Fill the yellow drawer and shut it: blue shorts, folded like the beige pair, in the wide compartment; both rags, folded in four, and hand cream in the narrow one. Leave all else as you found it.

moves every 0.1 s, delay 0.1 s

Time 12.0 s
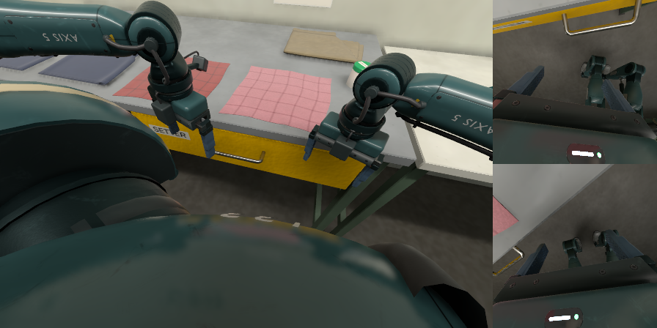C553 R550594318500600500579500438110e600538262 L470582331501600500579499438110e396523317 E538553

hold
E510492
E536472
E567448
E590431
E592429
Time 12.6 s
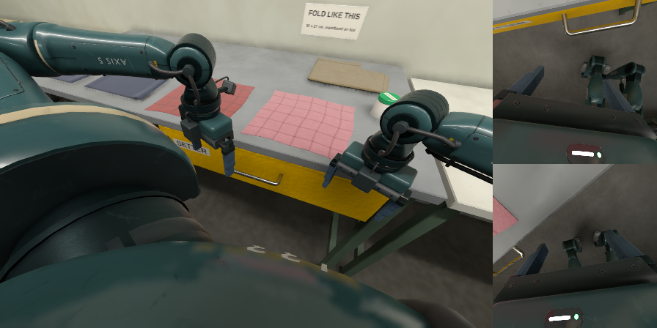C543 R567597303500600500563500423110e603541237 L492585333501600500563499422110e416526336 E551543

E571445
hold
hold
hold
hold
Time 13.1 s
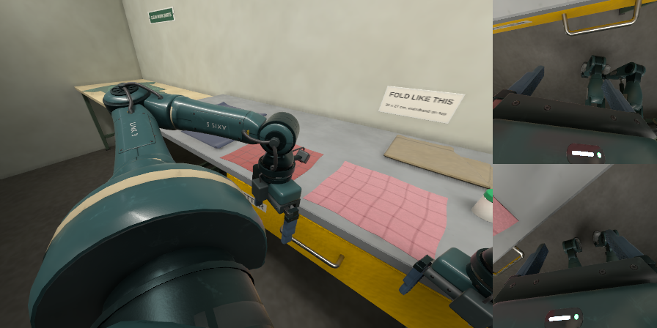C532 R582600284500600500543500410110e602544211 L516588331501600500542499409110e444530352 E565532

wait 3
E493500
E472498
E441496
E407494
E379493
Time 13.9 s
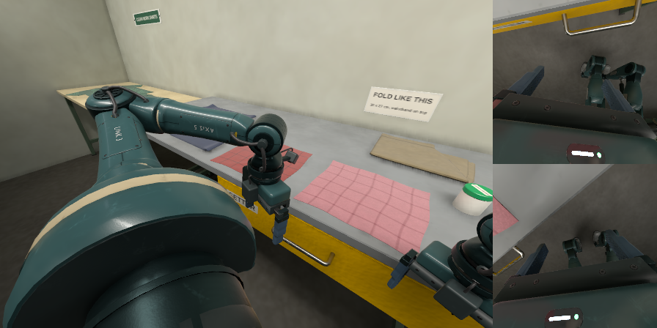C531 R574600294500600500555500416110e603544225 L502589332501600500555499416110e428530343 E557531

E361492
E354491
E359491
E377492
E406494
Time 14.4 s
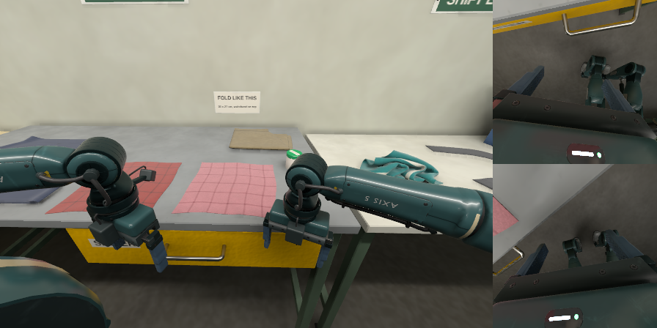C529 R520601325500600500594500467110e586545289 L441589312501600500594499467110e375531275 E519529

E443497
hold
hold
hold
hold
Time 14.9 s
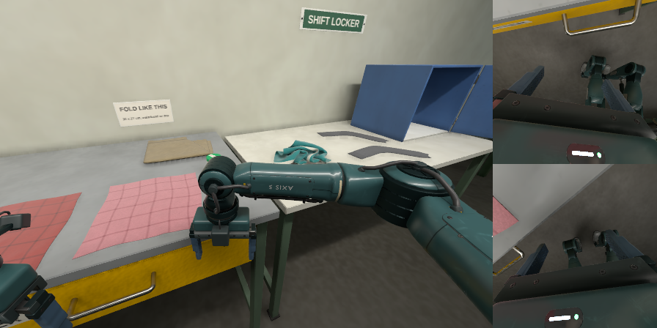C528 R488602326500600499600500500110e562545313 L418590288501600500600499499110e368531231 E500528

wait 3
R500497500 L500497500
R500491500e500491500 L500491500e500491500
R500484500e500484500 L500485500e500483500
R500479500e500479500 L500479500e500479500
R500475500e500477500 L500474500e500480500
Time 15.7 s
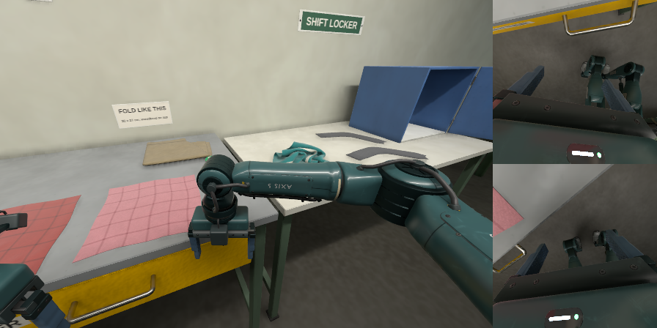C528 R488601326500600500600500500110e562545313 L417589288501600500600499500110e368531231 E500528

R500476500e500478500 L500476500e500480500
R500479500e500479500 L500479500e500480500
R500481500e500480500 L500481500e500480500
R500479500e500480500 L500480500e500480500
R500479500e500479500 L500479500e500480500
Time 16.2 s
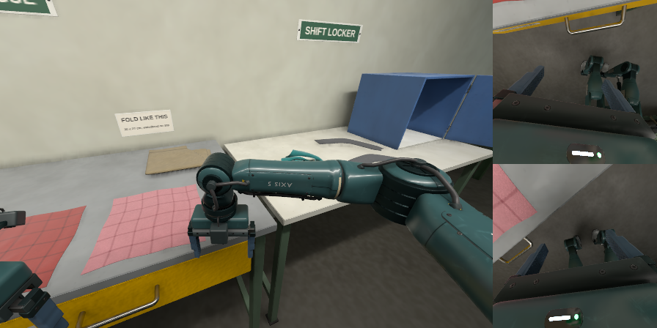C528 R488600326500600500600500500110e562543313 L417588288501600500600499500110e368530231 E500528

R500481500e500480500 L500480500e500479500
R500480500e500480500 L500480500e500480500
R500479500e500480500 L500480500e500479500
R500479500e500479500 L500480500e500479500
R500480500e500479500 L500479500e500479500
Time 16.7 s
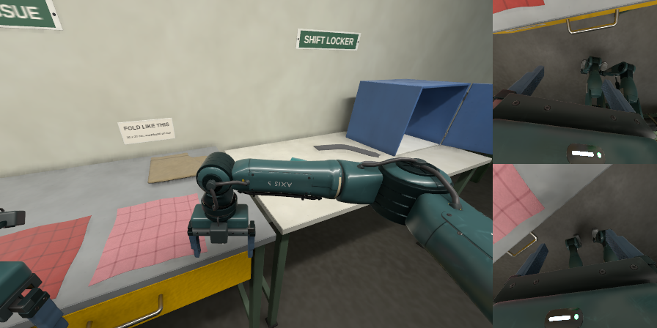C528 R488600326500600500600500500110e562544313 L417588288501600500600499500110e368531231 E500528

R500480500e500479500 L500479500e500479500
R500482500e500481500 L500481500e500479500
R500486500e500483500 L500487500e500480501
R500492500 L500493500e500487501
hold
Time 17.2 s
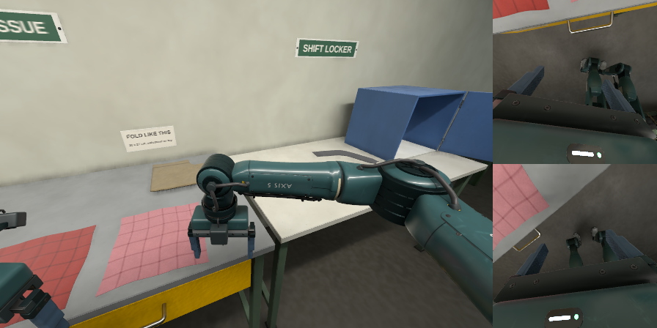C528 R488601326500600499600500500110e562545313 L417589288501600500600499500110e368531231 E500528

hold
hold
hold
hold
B503502505
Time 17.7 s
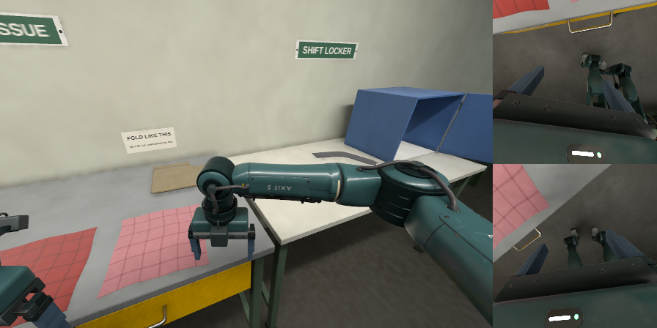C528 R488602326500600499600500500110e562545313 L417590288501600500600499500110e367531231 E500528

B510507517
B520513534
B530519549
B536524560
B539527567
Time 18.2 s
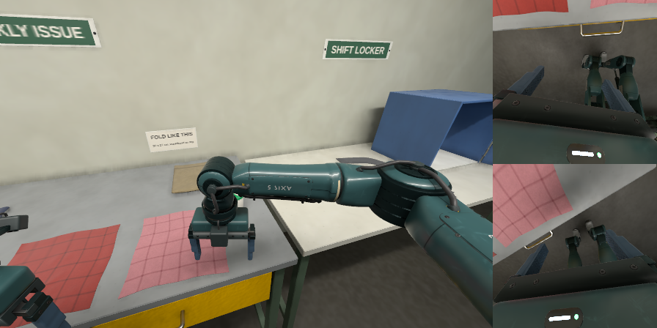C528 R488602326500600500600500500110e565545310 L417590288501600500600499500110e369531232 E500528

B541528570
B539527566
B534523557
B525517544
B516511529
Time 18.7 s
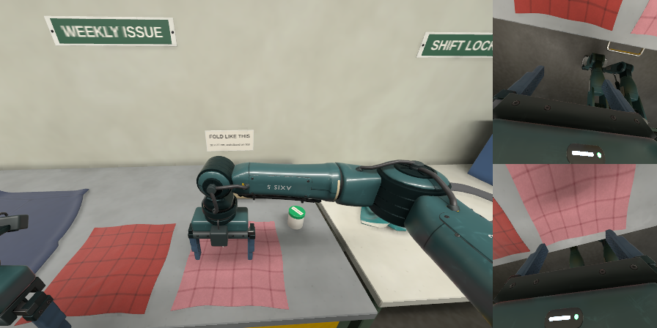C528 R488602326500600499600500500110e565545310 L418590287501600500600499500110e369531231 E500528

B507505512
hold
hold
hold
hold
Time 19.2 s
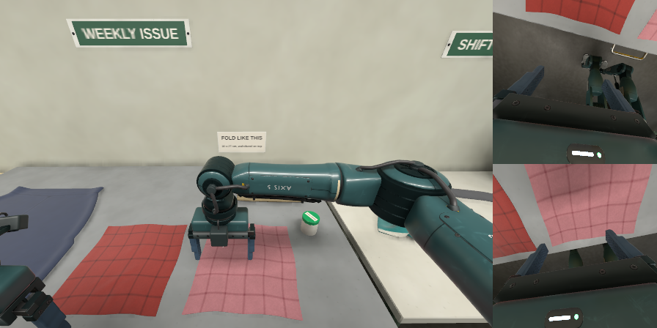C528 R488602326500600500600500500110e562545314 L417590288501600500600499500110e367531231 E500528

hold
hold
E500502
E500518
E500545
E500569
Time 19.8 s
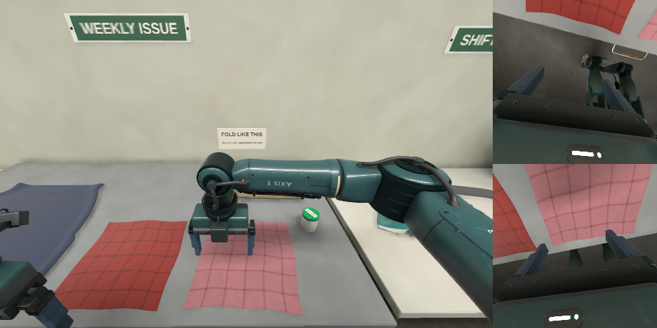C530 R488601327500600500600500500110e562545314 L417589288501600500600499500110e368530231 E500530

E500576
E500559
hold
hold
hold
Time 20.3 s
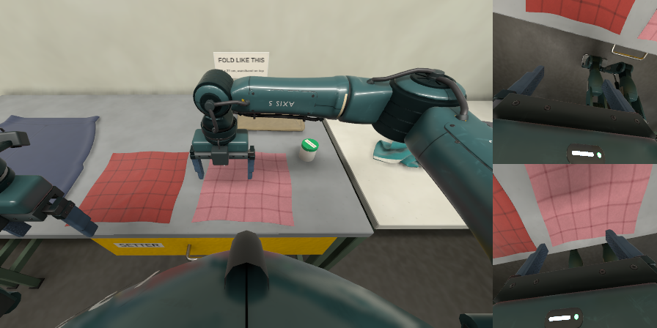C547 R488596329500600499600500500110e562539316 L417584290501600500600499500110e368525233 E500548

hold
hold
hold
R506501506500505500460 L507503512500495500460
R512502513500511500460 L514505524500489500460
R516503518500514500460 L518508531500485499460e503577557
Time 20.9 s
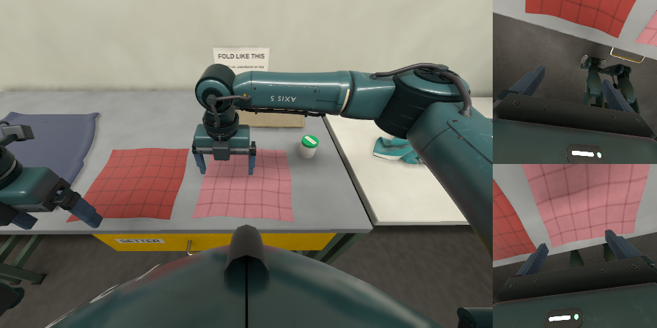C548 R490596331500600500600500495104e563539317 L419584294501600500600499504103e367529237 E500548

R518502519500515500460 L521509535500483500460e512566558
R520502519500517500460 L524509537501483500460e519542556
R521503520500518500463 L525508539501482500463e520520551
R520503520500517500500 L524509539500482500500e519508544
R520502520500517500500 L524509539500482500500e519500541
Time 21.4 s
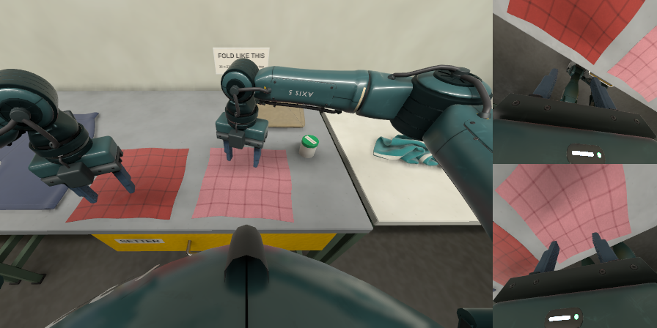C548 R500597341500600500594500465059e570540315 L431589313500600500594500535058e373557266 E500548

R519502520501517500500 L525510538500483499500e519494537
R520503520501518500500 L525510539500483499500e520493535
R520502521500518500500 L524509539500482500500
R521502521500518500500 L524509539501482500500
R519504520500517500500 L523511537501482499500
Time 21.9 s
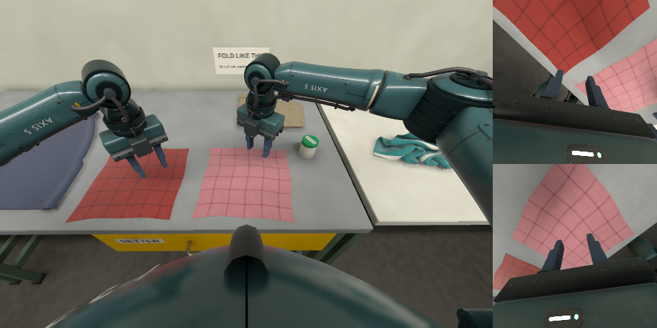C548 R510598352500600500578500437044e575540314 L444593333499600499578501563043e385556287 E500548

R517508518500517500500 L521513535501482499500
R516511517500517500500 L519515533500482499500
R516511517501517500500 L518515532500483499500
R515511517501517500500 L517515531501483499500
R515512517500518499500 L518516531501482499500
